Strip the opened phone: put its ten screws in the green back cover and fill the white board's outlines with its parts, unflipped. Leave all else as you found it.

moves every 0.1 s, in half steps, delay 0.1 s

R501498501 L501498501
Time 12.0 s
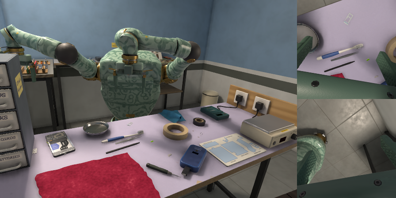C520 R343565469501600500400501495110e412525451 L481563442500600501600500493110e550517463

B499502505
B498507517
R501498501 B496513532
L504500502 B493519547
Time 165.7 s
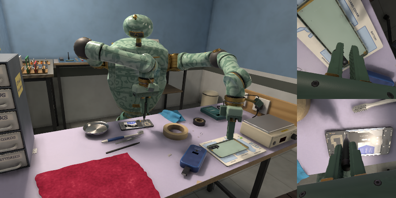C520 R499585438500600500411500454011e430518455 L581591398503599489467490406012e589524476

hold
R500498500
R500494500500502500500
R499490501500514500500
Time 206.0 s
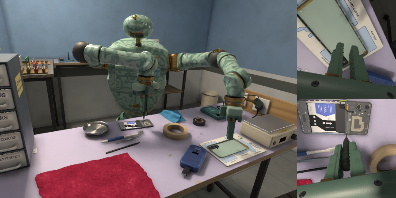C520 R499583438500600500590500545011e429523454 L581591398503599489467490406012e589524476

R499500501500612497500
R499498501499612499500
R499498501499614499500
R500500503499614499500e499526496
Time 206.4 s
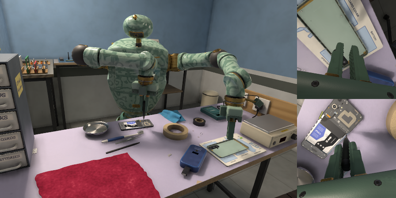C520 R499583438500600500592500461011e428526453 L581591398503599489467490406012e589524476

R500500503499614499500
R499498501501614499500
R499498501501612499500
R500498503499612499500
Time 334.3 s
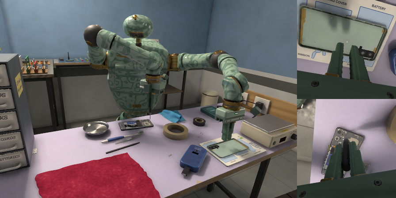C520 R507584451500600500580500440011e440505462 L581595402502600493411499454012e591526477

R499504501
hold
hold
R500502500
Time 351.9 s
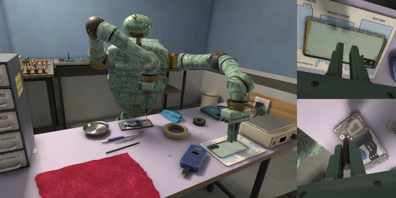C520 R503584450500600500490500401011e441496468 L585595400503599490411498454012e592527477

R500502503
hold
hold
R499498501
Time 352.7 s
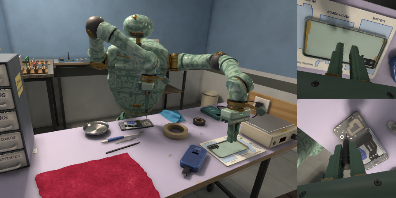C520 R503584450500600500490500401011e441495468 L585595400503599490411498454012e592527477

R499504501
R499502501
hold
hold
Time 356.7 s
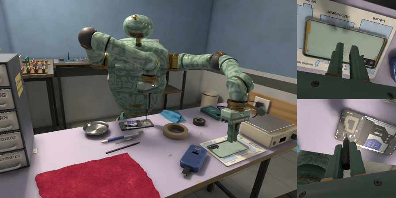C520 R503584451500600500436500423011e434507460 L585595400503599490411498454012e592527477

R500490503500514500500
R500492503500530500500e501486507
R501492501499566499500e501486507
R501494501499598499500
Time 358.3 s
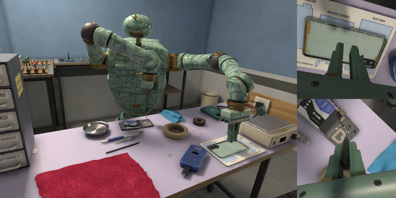C520 R503582451500600500533500595011e437502462 L585595399503599490411498454012e592527477

R497498500499616499500
R497498500499616499500e507486510
R499498501499616499500 Le499494501
R499500501499616499500
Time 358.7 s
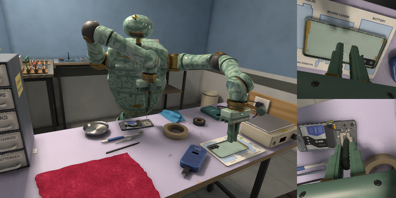C520 R503582450500600500594500535011e437501464 L585595400503599490411498454012e592528477

R499498501499616499500
R497500503499616499500
R499498501499614499500
R499498501499616499500
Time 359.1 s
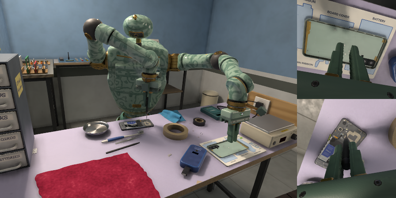C520 R503582450500600500587500451011e439498466 L585595399503599490411498454012e591527476

R499498501499616499500
R500500503499616499500
R497500503500616500500
R499498501500608497500
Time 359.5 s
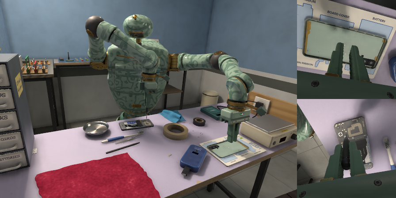C520 R503582451500600500518500402011e440495468 L585595400503599490411498454012e591527476

R499498501499568499500
R500498503
hold
R500498500500500500500
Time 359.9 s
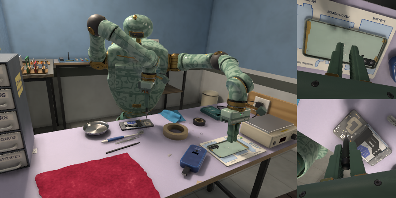C520 R503582451500600500477500403011e442493470 L585595400503599490411498454012e591527476

R499500501
R500504503
R501508501
R501508501
R501506501
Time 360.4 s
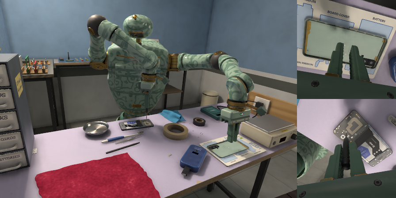C520 R503583451500600500477500403011e442494469 L585595400503599490411498454012e591527476

hold
R499500501
hold
hold
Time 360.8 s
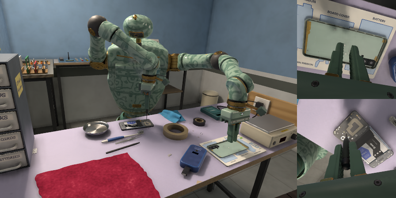C520 R503584451500600500477500403011e442494469 L585595400503599490411498454012e591527476

R500500500500484500500
R500502500500464500500
R500502500501444501500
R500502500501426501500
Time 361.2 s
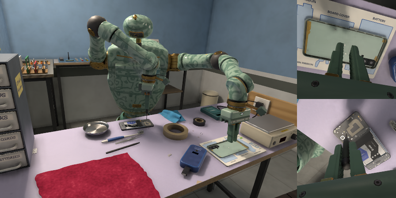C520 R503584451500600500490500401011e442495469 L585595400503599490411498454012e591527476

R500502500500410500500
R500502500500396500500
R500502500501392501500
R500502500501390501500
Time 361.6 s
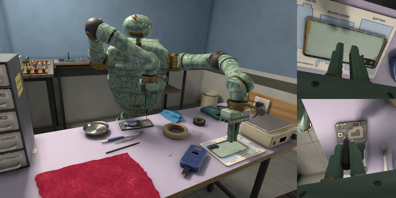C520 R503584451500600500552500415011e440498466 L585595400503599490411498454012e591527476

R501502501500390500500e497508494
R501502501500390500500
R503502500500390500500
R503502500501390501500
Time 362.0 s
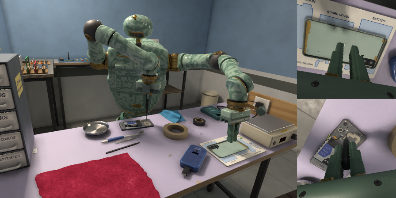C520 R503584450500600500598500480011e439500465 L585595400503599490411498454012e591527476

R501500501500392500500
R501500501501390499500
R501500501503390500500
R503500503501392501500
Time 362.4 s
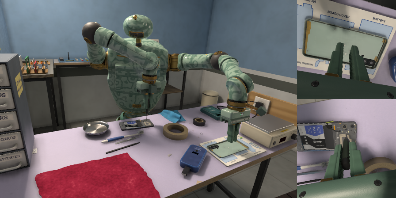C520 R503584450500600500581500559011e438502463 L585595400503599490411498454012e591527476

R501500504500392500500
R500500503501392499500
R500500503503390500500
R500500503501390501500
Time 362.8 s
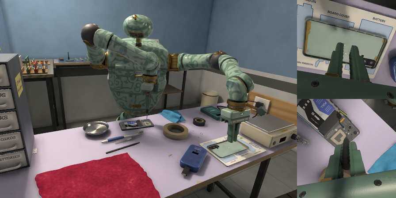C520 R503584451500600500512500599011e437504462 L585595400503599490411498454012e591527476

R500500503501390501500
R500500503503392500500e500500500
R500500503503392500500
R498500504500392500500
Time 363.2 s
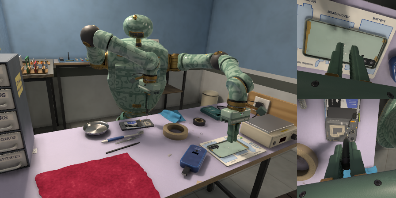C520 R503584451500600500435500576011e437505461 L585595400503599490411498454012e591527476

R497500503500392500500
R499500501501392501500
R499500501501392501500
R499500501501390501500
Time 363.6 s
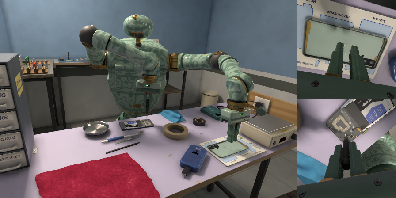C520 R503584451500600500400500504011e435506461 L585595400503599490411498454012e591527476

R497500500501390501500
R497500500501398501500
R499500501501438501500
R499500501499478501500
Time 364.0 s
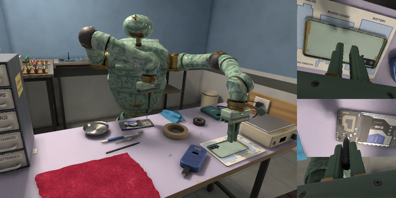C520 R503584451501600500428501430011e434507460 L585595400503599490411498454012e591527477

hold
hold
R499494501
R500490503501504501500
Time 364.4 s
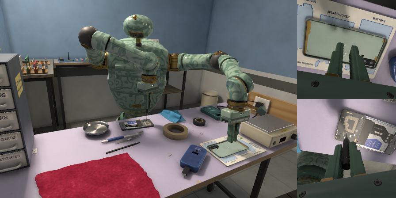C520 R503584451500600500435500424011e435507460 L585595400503599490411498454012e591527477

R500488503500514500500
R501490501500530500500
R501492501499566499500
R501494501499598499500e503490506
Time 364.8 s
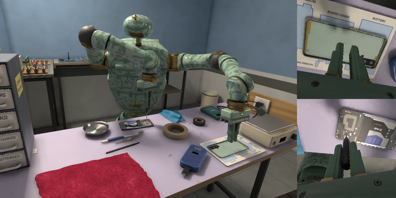C520 R503582451500600500427500432011e435506460 L585595400503599490411498454012e591527476

R501496501499612499500
R501498501499616499500
R501500501499616499500
R501500501499614499500
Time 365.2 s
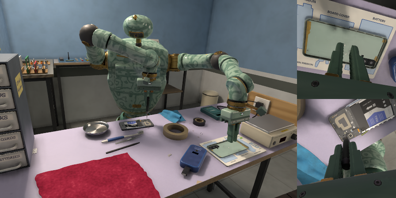C520 R503582451500600500400500505011e435504461 L585595400503599490411498454012e591527477

R500498500499614499500
R500498500499616499500e503490506
R500500500499616499500
R500500500499614499500
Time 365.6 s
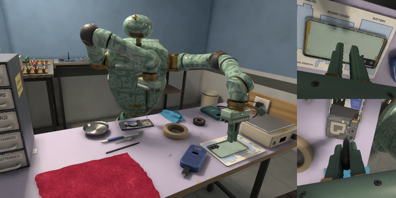C520 R503582451500600500440500580011e436503462 L585595399503599490411498454012e591527477

R500500500499614499500
R500498500499616499500
R500498500499616499500e507490507
R500498500499616499500
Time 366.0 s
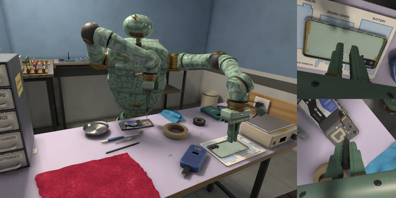C520 R504582451500600500522500598011e437502463 L585595399503599490411498454012e591527476

R499498499499616499500
R497498500499614499500
R497498503499614499500
R499500501499616499500e508484512
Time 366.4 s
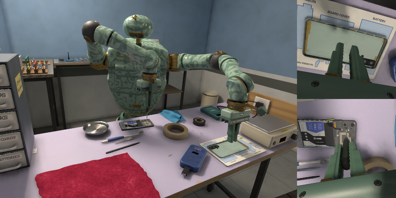C520 R503582450500600500589500546011e438500464 L585595400503599490411498454012e592527477

R499500501500616500500
R499498501500616500500
R499498501499616499500
R497498503499614499500
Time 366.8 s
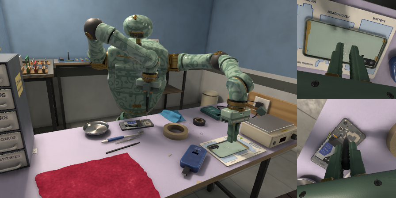C520 R503582450500600500592500461011e439497466 L585595400503599490411498454012e591527477

R497498503499614499500
R500500503500614500500
R500498503500616500500
R500498503499608499500
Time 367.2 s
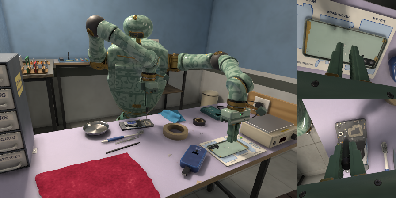C520 R503582451500600500529500404011e441494469 L585595400503599490411498454012e592527476

R499498501499566499500
R499498501500524500500
hold
hold
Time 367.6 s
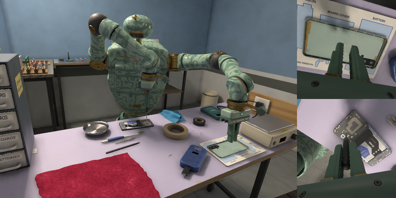C520 R503582451500600500478500402011e443492471 L585595400503599490411498454012e591527477

R501504501
R501510501
R500510500
R499508501
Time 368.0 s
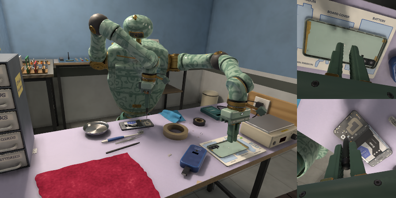C520 R503583451500600500478500402011e443492471 L585595400503599490411498454012e592527476

hold
hold
R500500500500484500500
R500502500500464500500
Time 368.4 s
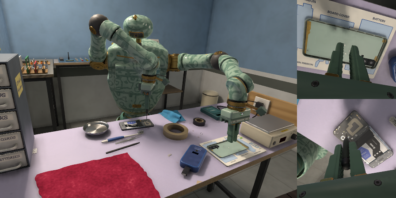C520 R503584451500600500478500402011e444493471 L585595400503599490411498454012e592527477

R500502500500444500500
R500502500500426500500
R500502500500410500500
R500502500501398501500
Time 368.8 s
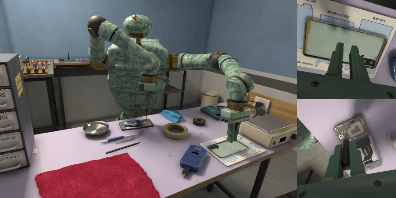C520 R503584451500600500518500402011e442495469 L585595400503599490411498454012e591527477

R501502501501392501500
R501502501501390501500e493512490
R501502501500390500500
R501502501501392499500
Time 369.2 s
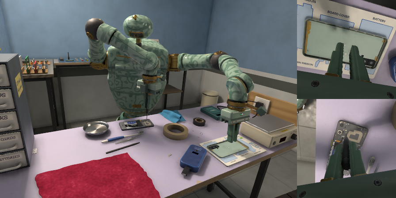C520 R503584451499600500582500443011e440498466 L585595400503599490411498454012e591527476

R501502501503392500500
R501502501501390501500
R501500501500390500500
R501500501501390499500
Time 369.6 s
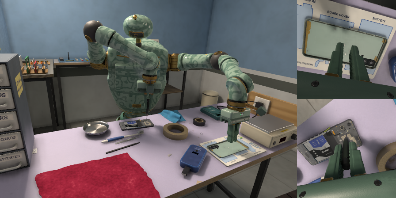C520 R503584451499600500598501521011e439500464 L585595400503599490411498454012e591527476

R501502501503390500500
R501500501501392501500
R500500503500392500500e499502499
R500500503500392500500
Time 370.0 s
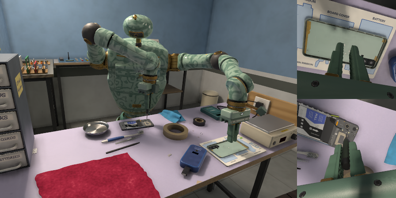C520 R504584451499600500551500586011e438503462 L585595400503599490411498454012e591527476

R500500503500394500500
R500500503501392501500
R500500503501392501500
R500500503501392501500
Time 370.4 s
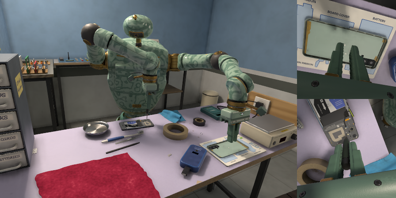C520 R504584451500600499472500596011e437504462 L585595400503599490411498454012e591527477

R499500501503392500500
R499500501503392500500
R499500501501394501500
R500500503501392501500
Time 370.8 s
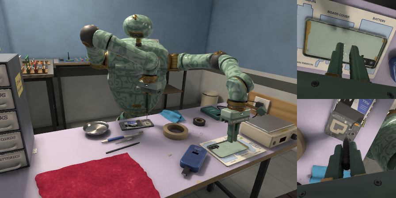C520 R503584451500600500411500545011e436505461 L585595400503599490411498454012e591527477

R499500501501392501500
R499500501501392501500
R497500500500392500500
R497500500500400500500
